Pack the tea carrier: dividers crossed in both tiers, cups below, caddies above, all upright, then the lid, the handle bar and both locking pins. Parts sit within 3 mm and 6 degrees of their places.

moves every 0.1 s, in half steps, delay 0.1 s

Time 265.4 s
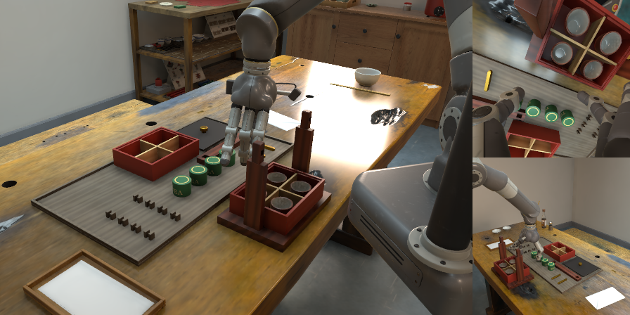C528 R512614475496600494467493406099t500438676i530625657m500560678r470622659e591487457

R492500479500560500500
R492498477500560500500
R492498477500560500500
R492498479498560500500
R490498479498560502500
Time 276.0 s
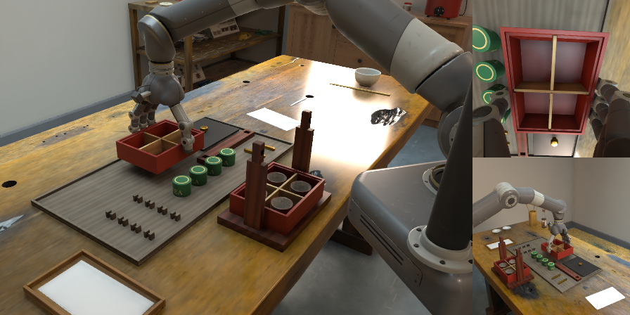C528 R461621503499600501417499555133t500421677i530578678m500578678r470578678e546514461

R570474451
R570474453
R570474453
R570474453
R570472453
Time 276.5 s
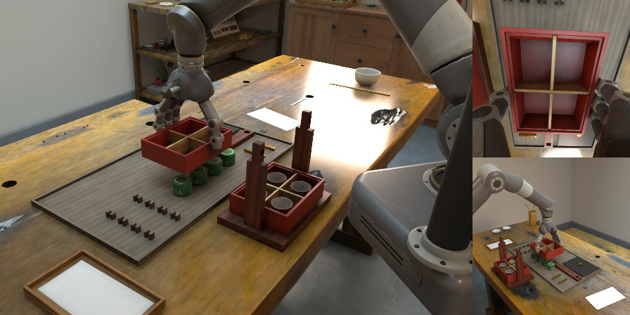C528 R480614489499600501417499555133t500421677i530578678m500578678r470578678e562495454

R570472453
R570474453
R570476453
R568486455
R561498460
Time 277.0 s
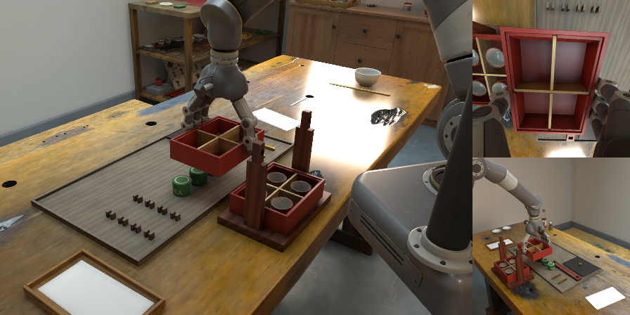C528 R498608477499600501417499555133t500421677i530578678m500578678r470578678e573484444

R538516473
R517528487
R504522498
R500506500
hold
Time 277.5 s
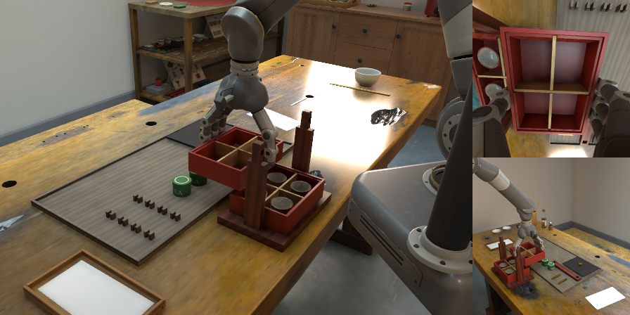C528 R507613471500600500417500555133t500421677i530578678m500578678r470578678e577481440

hold
hold
hold
R515498491
R529498482
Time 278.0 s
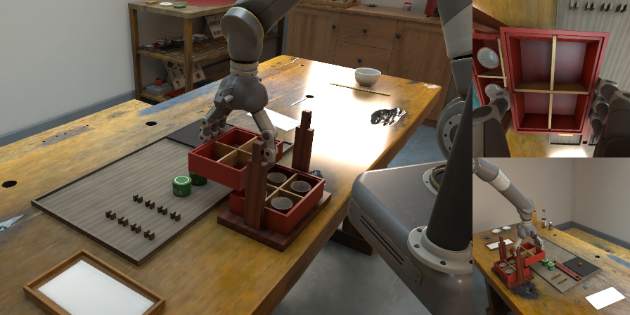C528 R507612471500600500417500555133t500421677i530578678m500578678r470578678e577481440

R544498471
R553498466
R559498462
R559496462
R557498462
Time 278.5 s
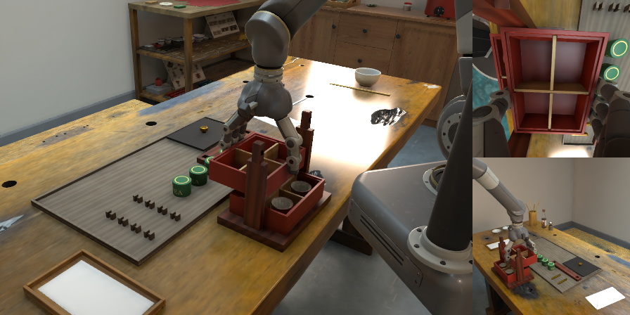C528 R521612462499600500417499555133t500421677i530578678m500578678r470578678e584476430

R553500464
R536510475
R519518487
R506518496
R502512500t500527503i500484503m500483503r500484503
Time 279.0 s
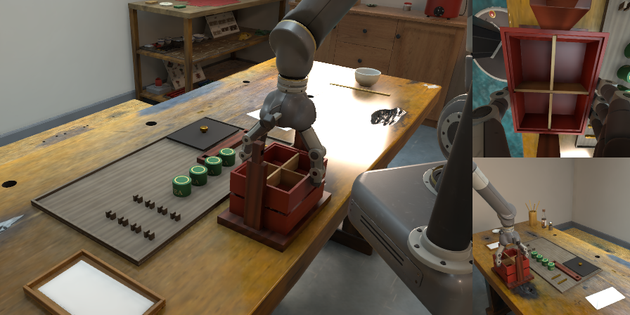C528 R531615455500600500417500555133t500421677i530578678m500578678r470578678e589472422

Rt500509502i500495501m500494501r500495501
R500502500t500499500i500501500m500501500r500501500
Rt500498500i500502500m500502500r500502500
Rt500498500i500503500m500503500r500503500
Rt500497500i500504500m500504500r500504500
Rt500491500i500508500m500508500r500508500
